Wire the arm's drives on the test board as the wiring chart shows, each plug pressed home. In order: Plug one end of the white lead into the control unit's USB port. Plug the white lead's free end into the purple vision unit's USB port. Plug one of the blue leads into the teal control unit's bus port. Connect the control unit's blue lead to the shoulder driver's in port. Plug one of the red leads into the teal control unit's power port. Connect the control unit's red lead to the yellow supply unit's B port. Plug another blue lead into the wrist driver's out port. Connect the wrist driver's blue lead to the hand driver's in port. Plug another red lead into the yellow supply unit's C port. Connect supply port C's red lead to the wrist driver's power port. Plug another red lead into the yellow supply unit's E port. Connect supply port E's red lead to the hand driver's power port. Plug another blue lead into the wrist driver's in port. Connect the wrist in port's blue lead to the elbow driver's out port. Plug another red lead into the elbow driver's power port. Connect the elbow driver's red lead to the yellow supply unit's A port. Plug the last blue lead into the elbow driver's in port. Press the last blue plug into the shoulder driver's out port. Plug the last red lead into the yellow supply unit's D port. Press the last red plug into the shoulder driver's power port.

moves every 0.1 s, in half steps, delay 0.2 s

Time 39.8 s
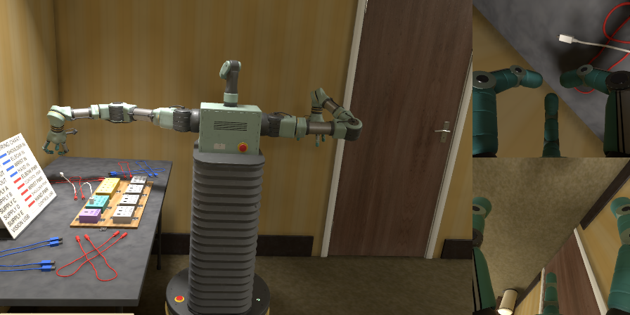C516 R612609748500600500492500600142t500418647i571541647m429541647e644580693 L278644722474589537594532487024t500520633i517490633m482490633e359584720

L502572496514480496500
L502542496
hold
L502500498
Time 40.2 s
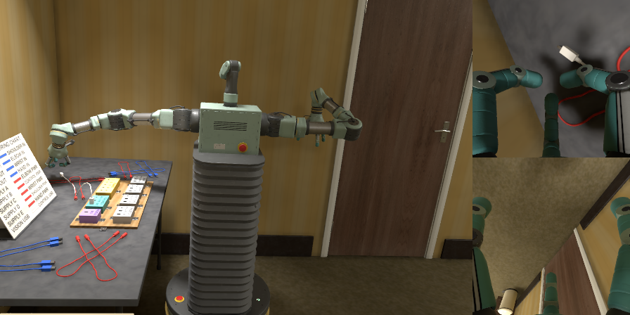C516 R612609748500600500492500600142t500418647i571541647m429541647e644580693 L277660723468584545595527516024t500520633i517490633m482490633e360593719

hold
hold
L512516512500498500500t500504500i504498500m497498500
L522536522500494500500
L526546526500494500500
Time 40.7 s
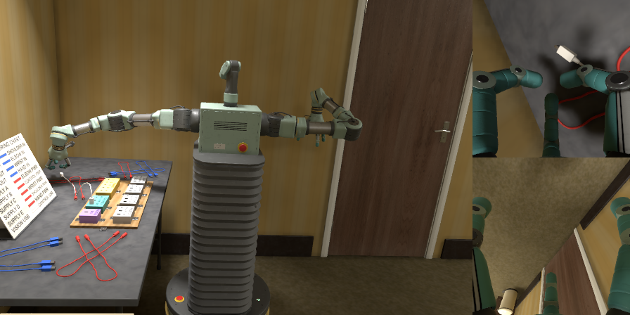C516 R612609748500600500492500600142t500418647i571541647m429541647e644580693 L277662723468584544595528516024t500520633i517490633m482490633e360594719

L522542520500494500500
L514536512
L508532506
L504526502
